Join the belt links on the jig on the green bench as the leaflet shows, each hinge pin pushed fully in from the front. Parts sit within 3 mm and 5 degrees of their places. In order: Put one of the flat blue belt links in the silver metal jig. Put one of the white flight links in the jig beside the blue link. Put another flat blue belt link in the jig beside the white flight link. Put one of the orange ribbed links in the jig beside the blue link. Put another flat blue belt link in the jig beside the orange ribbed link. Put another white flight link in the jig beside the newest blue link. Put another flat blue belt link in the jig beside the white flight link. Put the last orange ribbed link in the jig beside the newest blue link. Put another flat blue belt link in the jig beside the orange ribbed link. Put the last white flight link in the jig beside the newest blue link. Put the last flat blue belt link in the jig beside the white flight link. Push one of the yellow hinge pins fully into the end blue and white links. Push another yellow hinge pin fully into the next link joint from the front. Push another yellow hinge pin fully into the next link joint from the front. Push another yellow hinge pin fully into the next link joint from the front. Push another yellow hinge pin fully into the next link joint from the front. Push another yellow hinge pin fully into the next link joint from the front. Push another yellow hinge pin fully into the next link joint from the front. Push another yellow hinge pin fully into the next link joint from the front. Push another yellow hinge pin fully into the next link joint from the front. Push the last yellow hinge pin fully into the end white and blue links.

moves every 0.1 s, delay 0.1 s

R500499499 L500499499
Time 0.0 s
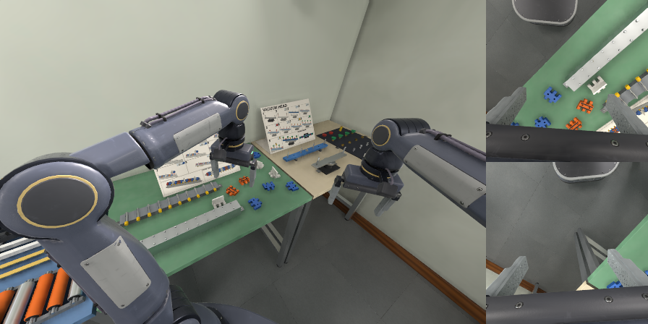C537 R579598325500600500406500535110e581541247 L492591346500600500406500535110e441539287 E520537

B501500503
B504499511
B509498521
B514497532
B518496543
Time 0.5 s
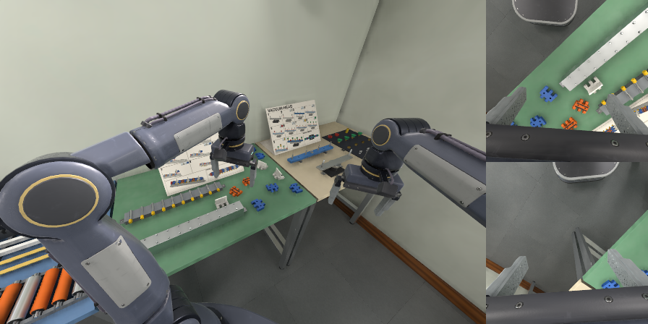C537 R579598325500600500406500535110e581541247 L493591346500600500406500535110e441540288 E520537

B521496552
B524496559
B527495565
B530495573
B531495575
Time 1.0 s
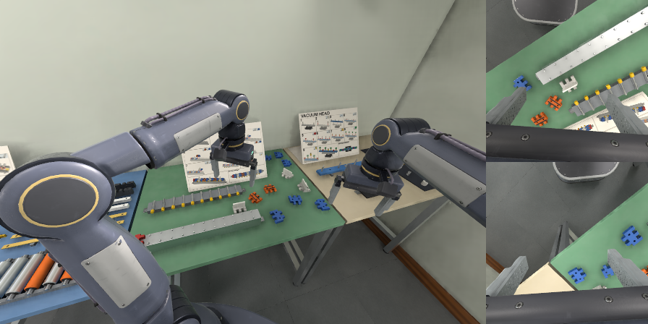C537 R579598325500600500406500535110e581541247 L492591346500600500406500535110e441539287 E520537

B532495580
L499500499 B532495579
B532494579
B532494577
B530495573
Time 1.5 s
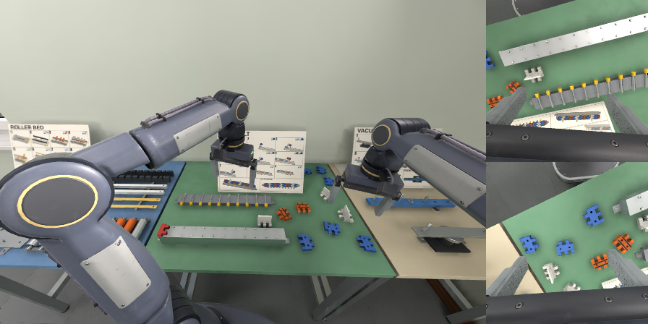C537 R579598325500600500406500535110e581541247 L492591346500600500406500535110e441539287 E520537

B528496568
B526496564
B523495556
B519496545
B514497535
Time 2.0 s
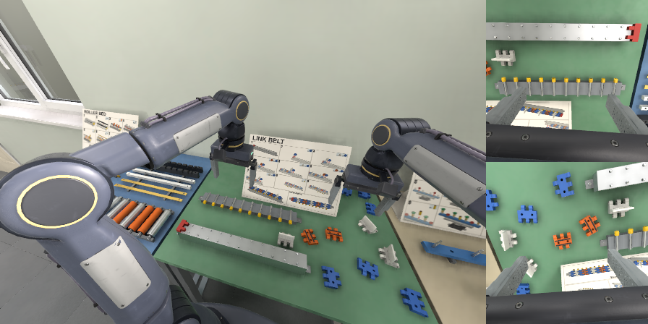C537 R579598325500600500406500535110e581541246 L492591346500600500406500535110e441539287 E520537

B510498526
B506499515
hold
hold
hold
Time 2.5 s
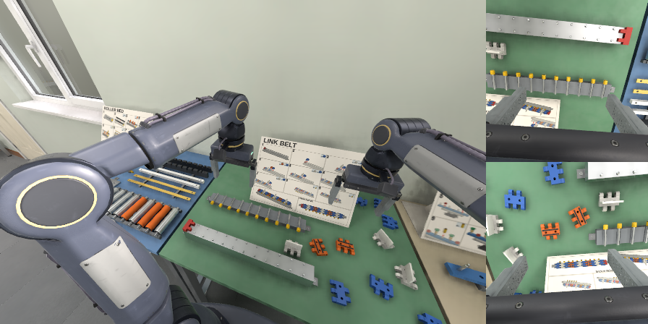C537 R579598325500600500406500535110e581541246 L492591346500600500406500535110e441539287 E520537

hold
hold
E494504
E474521
E447543
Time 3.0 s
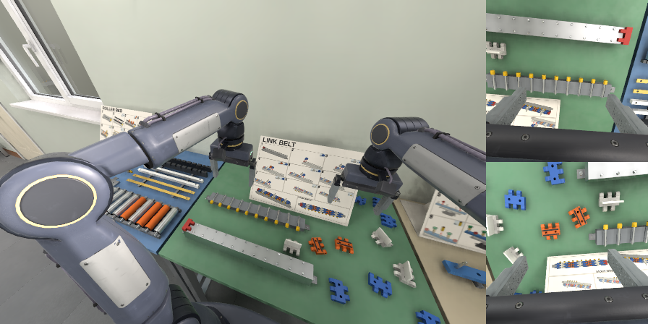C539 R576598327500600500405500533110e581541249 L489590346500600500405500533110e440539286 E518538

E426559
E427559
E449541
hold
hold
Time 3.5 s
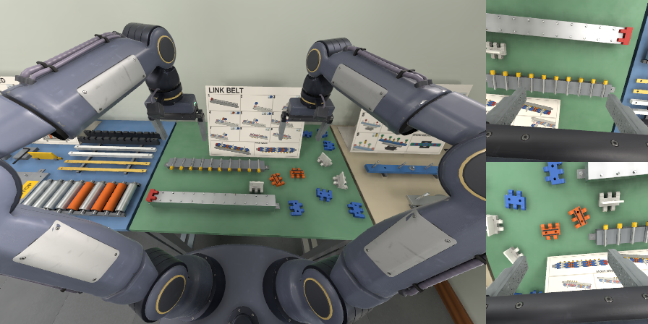C553 R542593349500600500400500502110e570536276 L453585340500600500400500502110e425534268 E501553

hold
hold
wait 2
R509499497 L509499496500504500460
R519499495 L519499493500509500460
R533499492 L533499490500515500460
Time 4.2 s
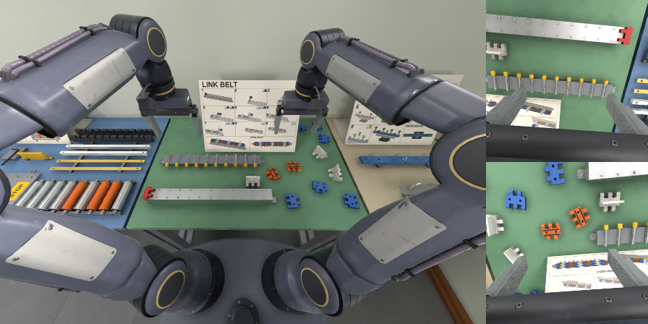C553 R543593349500600500400500501110e571535275 L455585339500600500400500505110e425534267 E500553

R545499489 L544500487500520500463
R553500488 L552500485500523500500
R554500488 L553499484500524500500
R555499488 L554499484500525500500
R555499487 L554500484500525499500
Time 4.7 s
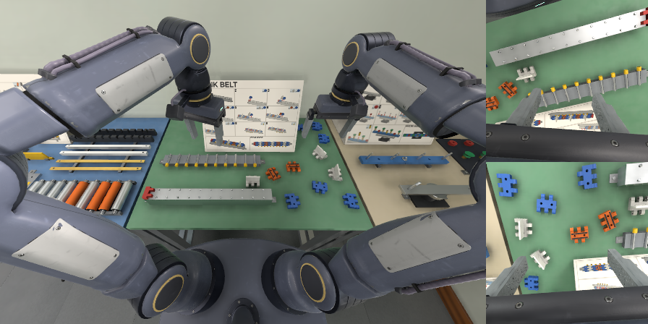C553 R569593344499600500400499501110e577535265 L480585332500600500410500543067e431533273 E500553

R555499487 L555500484500525499500
R555499488 L554500484500525500500
R555499488 L554500484500525500500
R553499488 L553500485500524499500
R550499488 L554501485500525499500
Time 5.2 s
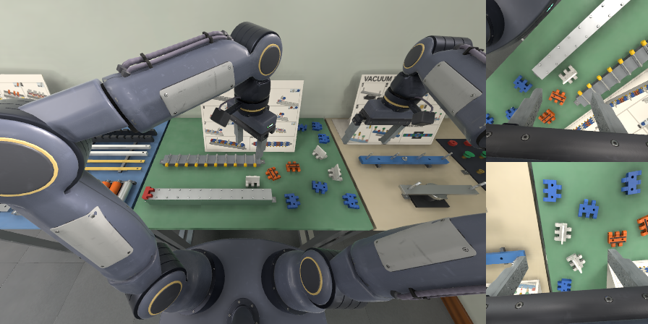C553 R599593338499600500400499501110e578535262 L509585324499600500439500580067e445534283 E500553

R545500489 L554505484500525499500
R533500492 L549515485500523500500
R521499494 L544527486500521500500
R509498497 L535538489500517499500
L527545491500513499500
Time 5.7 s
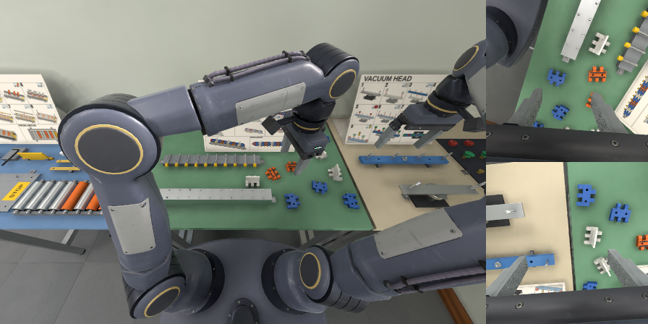C553 R617593333499600500400499501110e580536265 L536594316499600500478500598067e464539291 E500553

R499499499 L519550494500509499500
L514554495500507499500
L509555497500504499500
L505554498500503500500
L502550498
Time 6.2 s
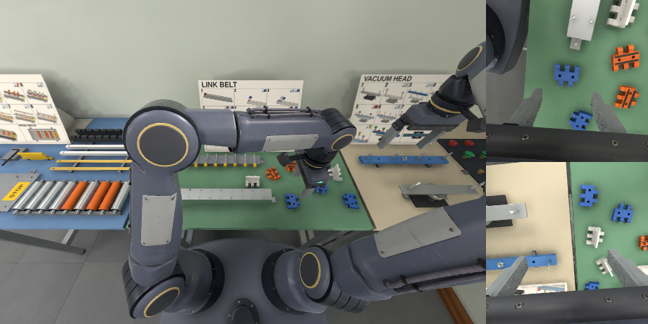C553 R618593333500600500400500501110e580536265 L545623314500600500492500600067e472545297 E500553

L501546498501501499500
L500533499
L499521499
L499510499500500500500
hold
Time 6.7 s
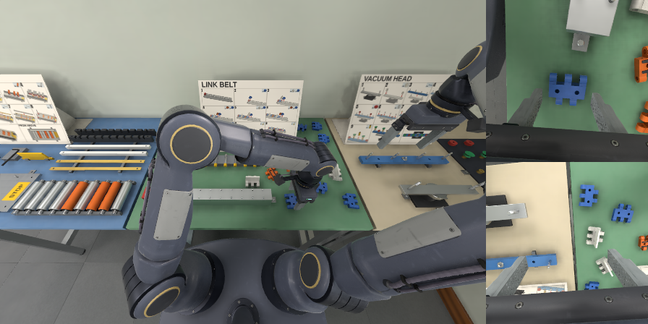C553 R618593333500600500400500501110e580536265 L546642313500600500494500600067e477549300 E500553

hold
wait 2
R498498499
L498498498
R498498499
hold
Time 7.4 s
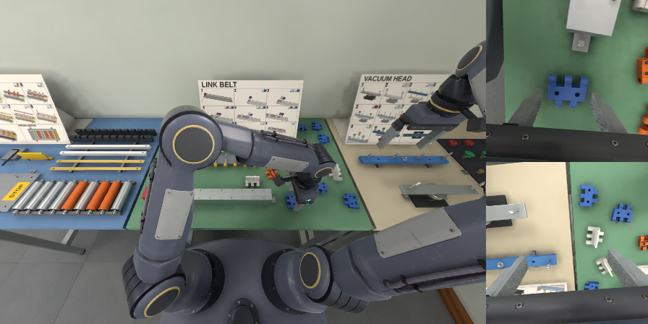C553 R617593333500600500400500501110e580536265 L546642313500600500494500600067e476549300 E500553

hold
hold
L499501500
L499503500
L499505499
L499505499
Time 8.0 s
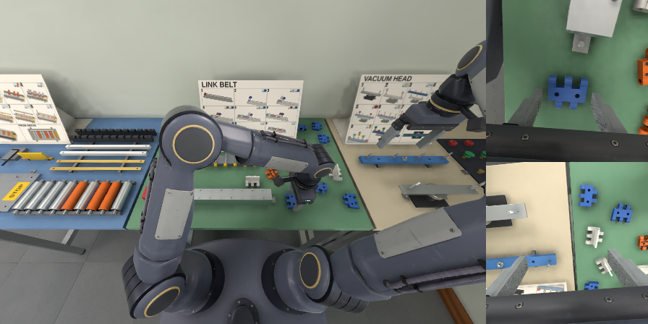C553 R617592333500600500400500501110e580536265 L546643313500600500494500600067e477549300 E500553

L500505499
L500505500
L499505500
L499505499
L499504499
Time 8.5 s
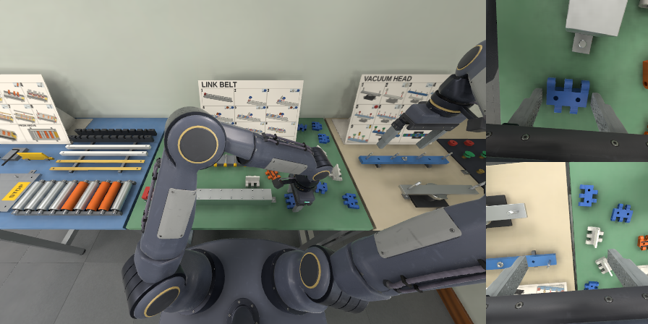C553 R617592333500600500400500501110e580536265 L546646313500600500494500600067e478550301 E500553

hold
hold
L499499499500500500477
hold
hold
hold
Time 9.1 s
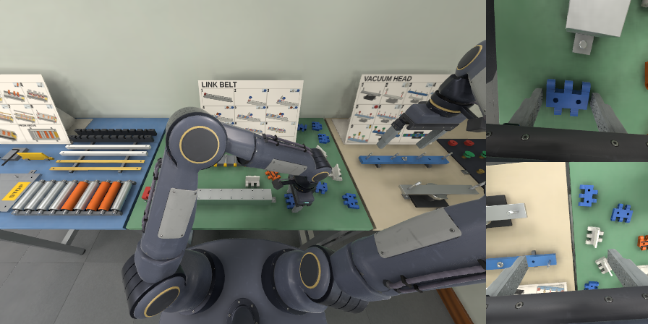C553 R617592333500600500400500501110e580536265 L546647313500600500494500600055e478551301 E500553

hold
hold
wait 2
L499489499
L497478499
L489465500
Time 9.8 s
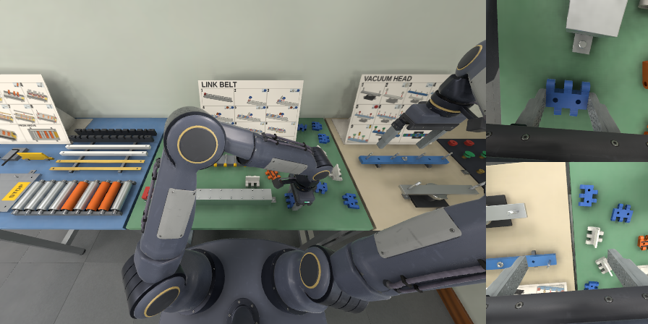C553 R617592333500600500400500501110e580536264 L545642313500600500494500600055e476549300 E500553

L477458500
L461463500
L448474500500501500500
L440485500
L438493500
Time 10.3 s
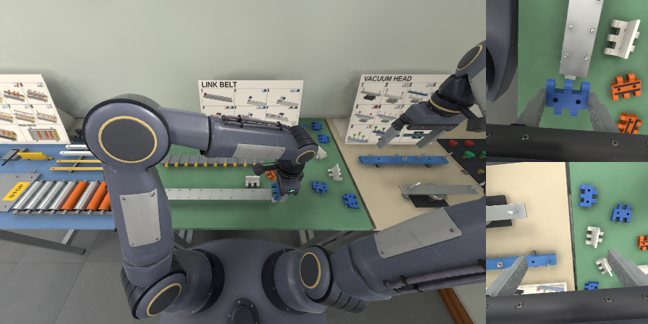C553 R617592333500600500400500501110e580536265 L524626314500600500495500600055e454539293 E500553

L438497500499501501500
L439499500
L437500500500501500500
L437500499500501500500
L437500500
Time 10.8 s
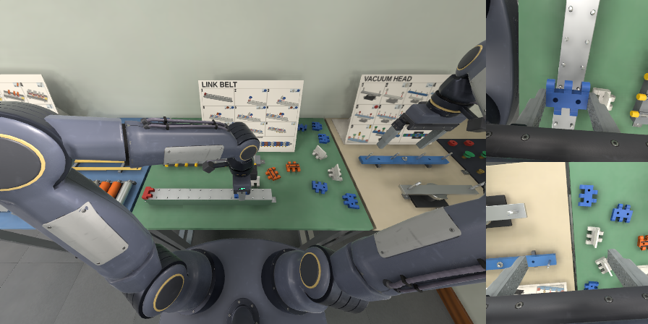C553 R617592333500600500400500501110e580536265 L491626315501600500497500600055e430535277 E500553

L437500500500501501500
L437500500500502501500
L439500500
L438500501
L438499501500501500500
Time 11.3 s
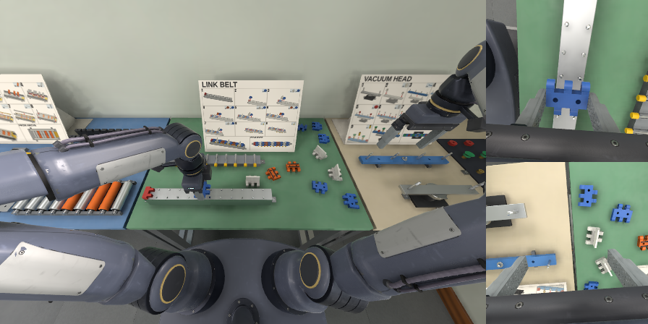C553 R617592334500600500400500501110e580536265 L458626316500600500499500600055e420534256 E500553

L438500500
L440500500500501501500
L441501501
L448503501500501501500
L463507500
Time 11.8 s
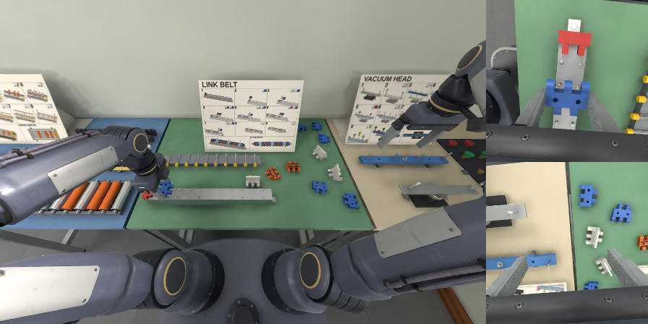C553 R617592334500600500400500501110e580536265 L428627316500600500501500600055e420535246 E500553

L479509500
L491507500
hold
hold
hold
hold
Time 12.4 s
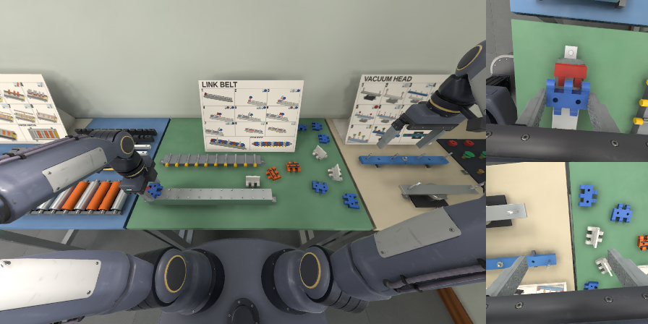C553 R617592334500600500400500501110e580536265 L422630317500600500501500600055e420535248 E500553

hold
L501500499
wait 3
L500500500
L500501500500501500500
L499502500
L499504500
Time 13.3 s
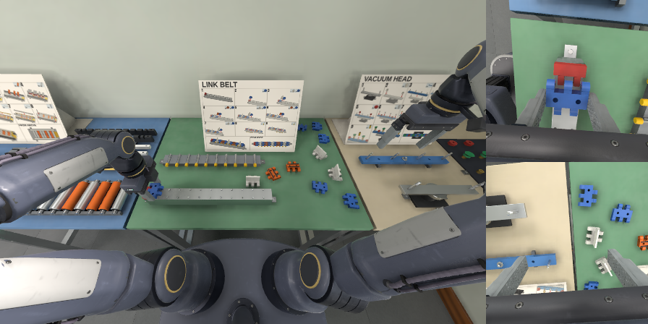C553 R617592334500600500400500501110e580536265 L422630317500600500502500600055e420535248 E500553

L500505500
L500504499
L500503499
L499504499
L499505499
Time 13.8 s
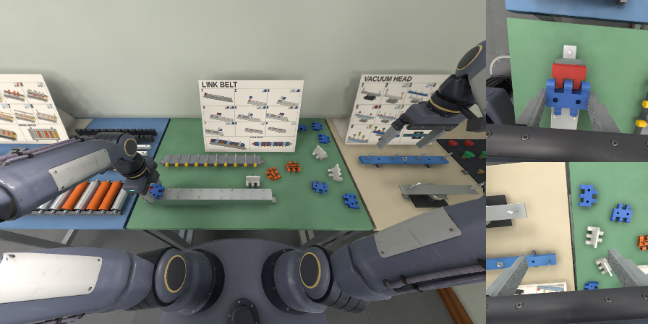C553 R617592334500600500400500501110e580536265 L422633317500600500502500600055e420534250 E500553

L500504499
L500503499
hold
hold
L500500499500500500512
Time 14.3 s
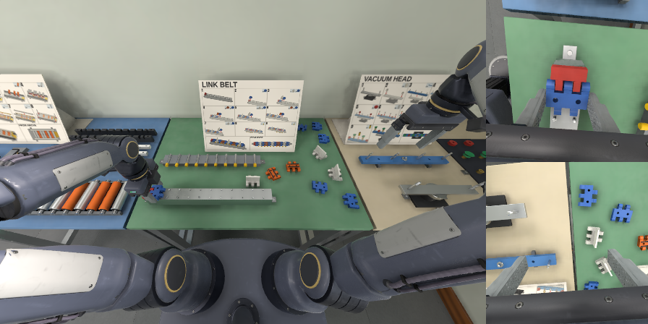C553 R617592334500600500400500501110e580536265 L422634317499600500502500600055e420534251 E500553

hold
hold
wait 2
L499500499
L500495499
L501485499500499500500
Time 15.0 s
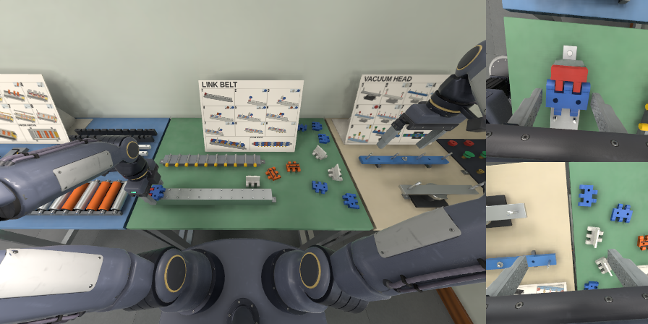C553 R617592334500600500400500501110e580536265 L422634317499600500502500600067e420534250 E500553

L513479502500493500500
L532480507501483500500
L548487510500475500500
L556494511500471500500
L560498512500469500500
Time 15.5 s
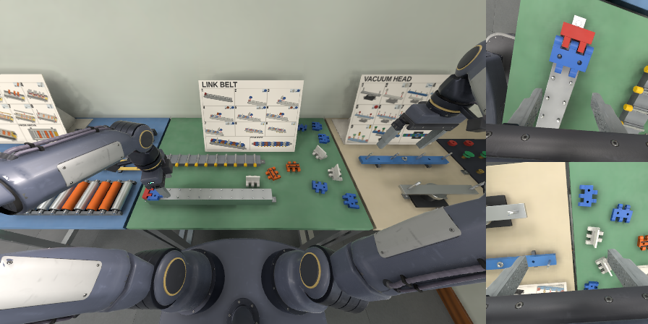C553 R617592334500600500400500501110e580536265 L441626321499600500469500595067e419535253 E500553

L560500513500468499500
L559500512500469499500
L560500512501469500500
L559500512501469500500
L560500513501468499500
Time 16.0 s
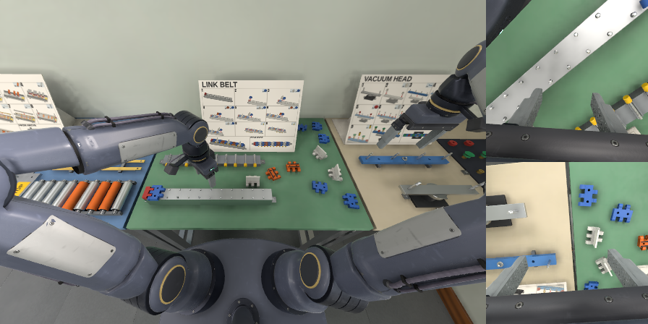C553 R617592334500600500400500501110e580536265 L473626327499600500422499563067e426535275 E500553

L560500513500468499500
L559502512500469499500
L555507512501471499500
L551513511501473499500
L537517508501480499500
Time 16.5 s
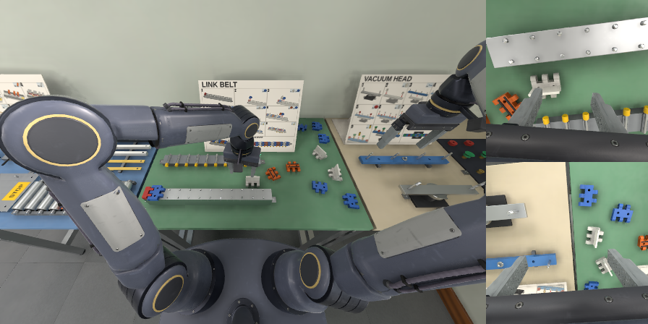C553 R617592333500600500400500501110e580536264 L504629334500600500401500512067e446539293 E500553

L518519504501489499500
L505515501
L499507499
L499501499500500500500
hold
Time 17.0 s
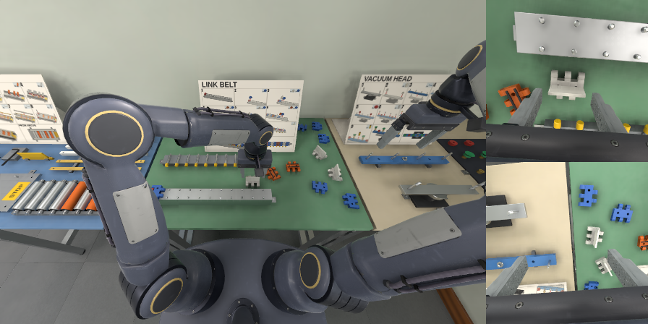C553 R617592333500600500400500501110e580536264 L509635335500600500400500502067e451541296 E500553

hold
L498501500
L498503499
L499505499
L500505499
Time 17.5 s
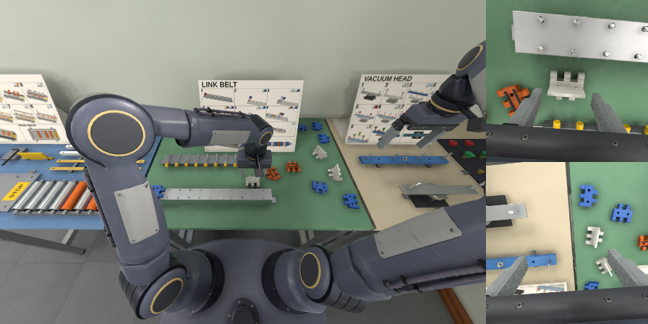C553 R617592333500600500400500501110e580536265 L509637335500600500400500502067e452541296 E500553

L499505499
L499505499
L499505499
L499505499
L499505500
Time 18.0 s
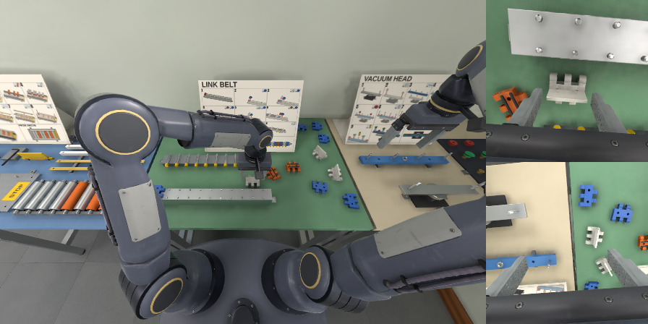C553 R617592333500600500400500501110e580536265 L509640335500600500400500502067e453542298 E500553

L499505500
L499506499
L499506499
L499505499
L499505499
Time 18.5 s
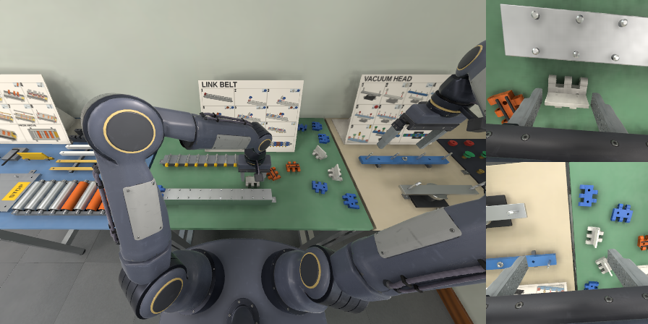C553 R617592333500600500400500501110e580536265 L509643335500600500400500502067e454542299 E500553

L499505499
L499505499
L499505499
L499505499
L499504499
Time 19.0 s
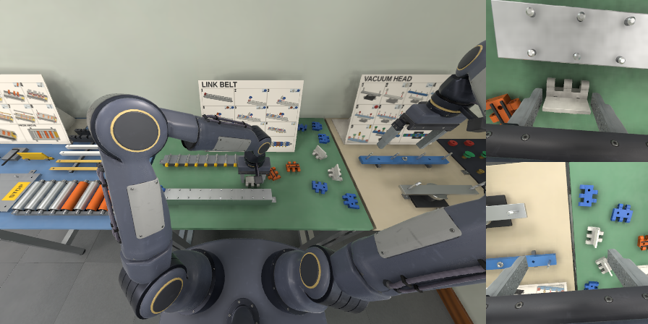C553 R617592333500600500400500501110e580536264 L509646335500600500400500502067e454543300 E500553

hold
hold
L499499499500500500477
hold
hold
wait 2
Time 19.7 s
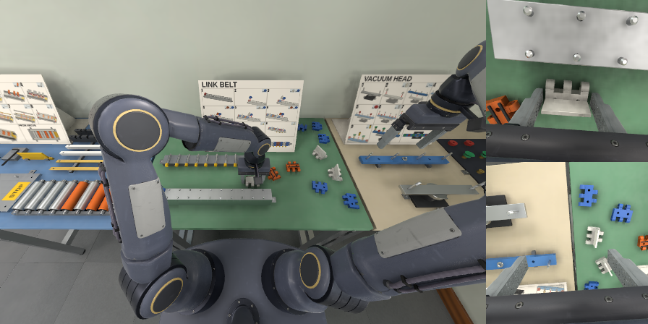C553 R617592333500600500400500501110e580536264 L509647335500600500400500502055e455543300 E500553

hold
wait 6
L498490499
L497479499
L491466497500505499500
L481460494500511500500
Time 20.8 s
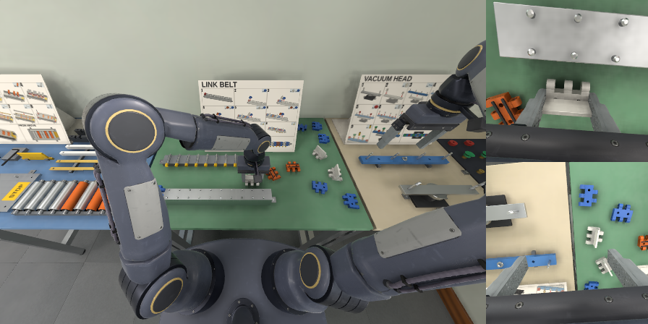C553 R617592333500600500400500501110e580536264 L508641335500600500400500503055e451541296 E500553

L465464491500519500500
L453473488500526500500
L447484486500530500500
L444491485500533501500
L443497485499533501500
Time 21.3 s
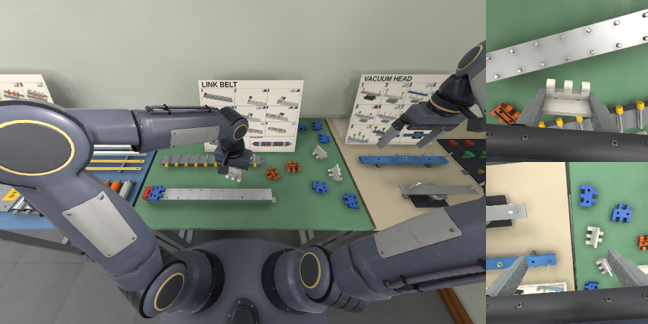C553 R617592333500600500400500501110e580536265 L487626330501600501411500545055e430536280 E500553

L441499485499534500500
L443500485500533500500
L442500484500534500500
L442500485500534501500
L443500485500533501500
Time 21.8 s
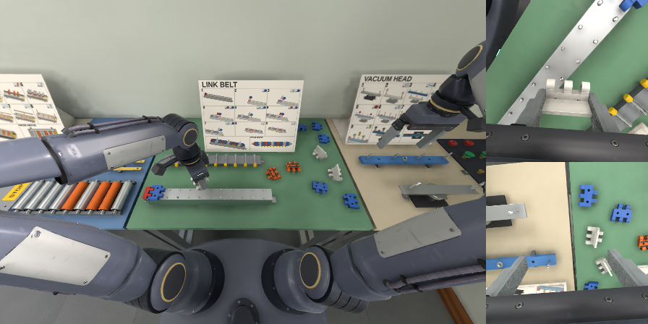C553 R617592333500600500400500501110e580536265 L456626322501600500454500589055e420535258 E500553

L447502486500531500500
L453503487500528500500
L467507491500519501500
L482509495500510501500
L493507498
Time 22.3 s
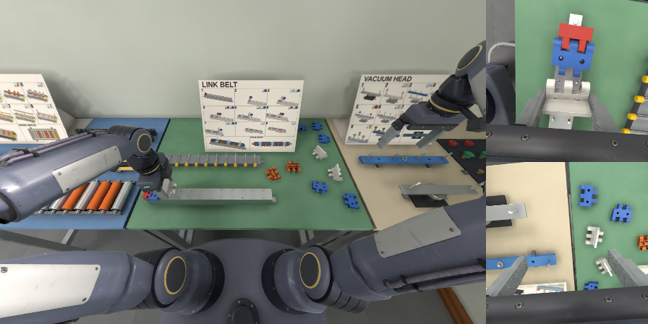C553 R617592334500600500400500501110e580536265 L433628317500600500499500600055e420535248 E500553

L498502499500501500500
hold
hold
hold
L500501501
L500503501
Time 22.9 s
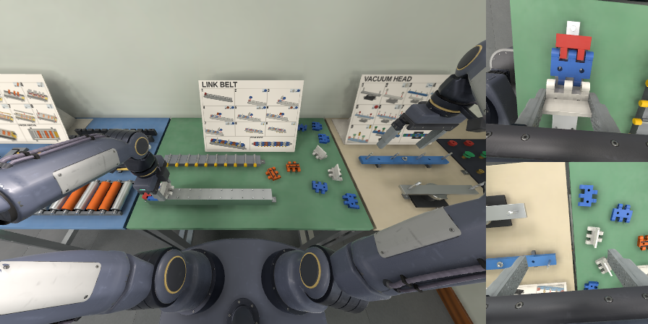C553 R617592334500600500400500501110e580536265 L432630317500600500501500600055e420535249 E500553

L499504500
L499504499501500500500
L500504499
L500504499
L500504500
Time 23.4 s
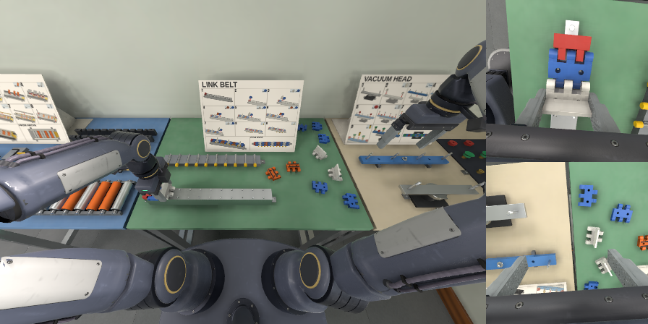C553 R617592334500600500400500501110e580536265 L432632317500600500501500600055e420535250 E500553

L500504500
L500504499
L500505499
hold
hold
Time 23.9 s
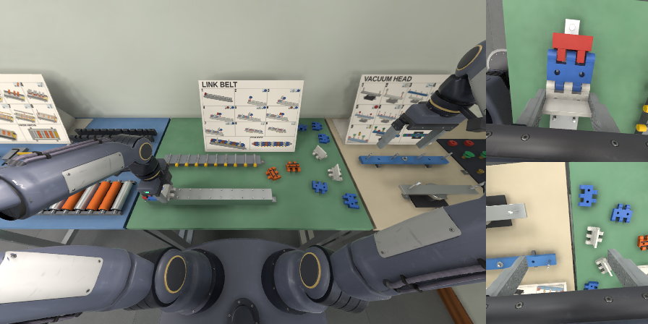C553 R617592334500600500400500501110e580536265 L432634317500600500501500600055e420535251 E500553

hold
hold
hold
L500500500
hold
hold
L500500500500501500512
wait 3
L500500499
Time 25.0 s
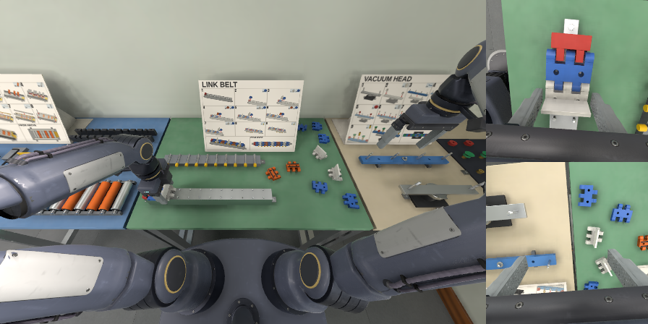C553 R617592334500600500400500501110e580536265 L432634317500600500502500600067e420535252 E500553

hold
R498499497500504500460 L500494498
R496499494500511500460 L500485499
R493499490500521500460 L498472499500498500500
R489499485500531500500 L494459499500497500500
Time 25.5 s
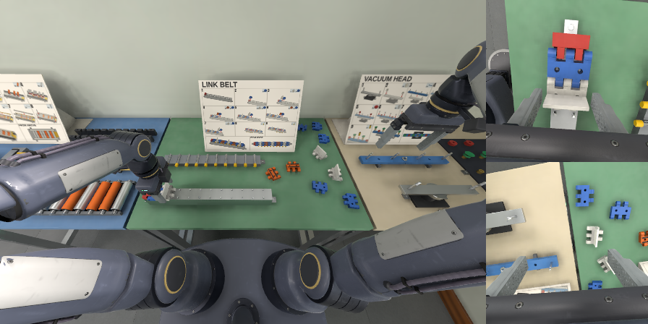C553 R616592332500600500402500518110e580536262 L432628317500600500501500600067e420535248 E500553

R486499482500537499500 L486452499500493500500
R485499481500542499468 L475450500500487500500
R485500482500543500500 L463459501500481500500
R485502481500544500500 L452469501500475500500
R485510481500544500500 L445482501499470500500
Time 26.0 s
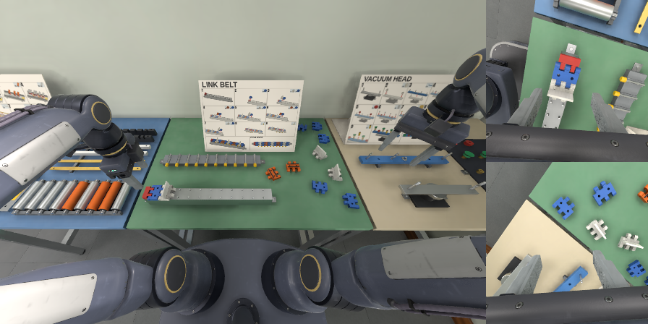C553 R608593322501600500441501581070e578534250 L416605318500600501473499596067e421535240 E500553

R484521481501545500500 L441491501499468500500
R486535483501540500500 L441497502500469500500
R489548486500533500500 L441500502500468500500
R492555489500525501500 L444501502500470501500
R495559492500517501500 L447501502500472501500
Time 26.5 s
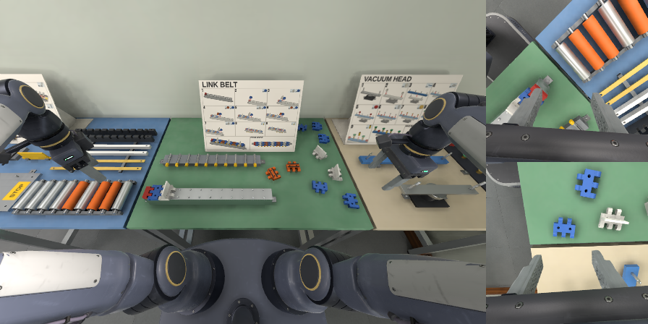C553 R602614314500600500504500600067e576534244 L385603319501600500424500565067e421534251 E500553

R497557495500510500500 L456500501500477501500
R498554497500505500500 L468500501500483501500
R499543498501502500500 L483500500500490501500
R500532499501501500500 L493499499
R501518499
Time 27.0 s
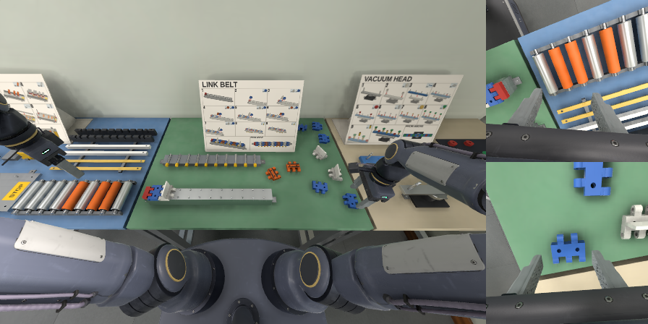C553 R601640313500600500515500599067e578535254 L371603320500600500409500542067e418535258 E500553

L500500499
hold
R500499499
hold
R500501499
R499503500
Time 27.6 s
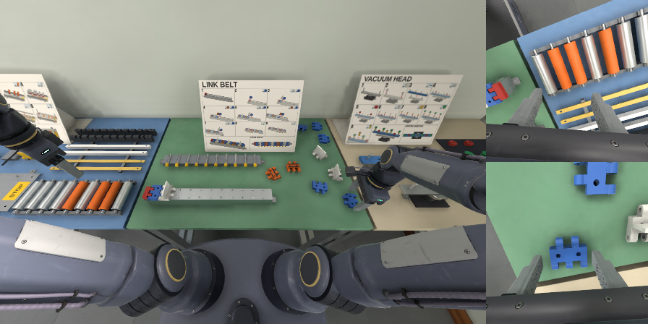C553 R601642313500600500515500599067e579535256 L370603320500600500409500543067e418535258 E500553

R499505501
R500505501
R500505500
R500505499
R500505499
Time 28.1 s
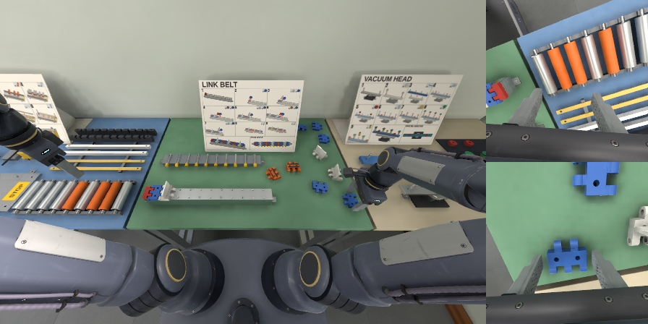C553 R600644314500600500515500599067e579535258 L370603320500600500410500543067e418535258 E500553

R501505500
R501505500
R500503499
hold
hold
